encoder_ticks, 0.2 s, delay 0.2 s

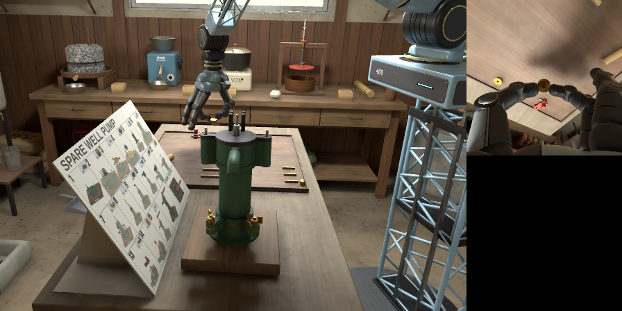R joints -6 59 -48 104 61 47 -91, 640 -311 1000, 0 0 -100, 95 30 0, 17, tips 0 -22 158, 30 95 176, 0 18 160, -30 95 176. Torso joints 707. Base. Camera 859 985 1392, -21 -90 -37, -98 21 2
1976,2724,1502,3231,2743,2580,1008,17,0,-22,158,30,95,176,0,18,160,-30,95,176,707,0,0,2048

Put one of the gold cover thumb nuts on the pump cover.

1848,2660,1483,3273,2687,2591,1036,3,0,-17,156,30,95,176,0,11,157,-30,95,176,706,0,0,2048
